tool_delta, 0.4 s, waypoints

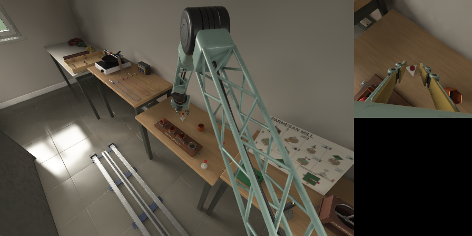R 49 813 890, 11 90 42, 97 0 -25, 50. Base. Head 14 45. Camera 889, 0 70 71, 100 0 0

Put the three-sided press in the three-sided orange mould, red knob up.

R500500500500500499461 B500500500
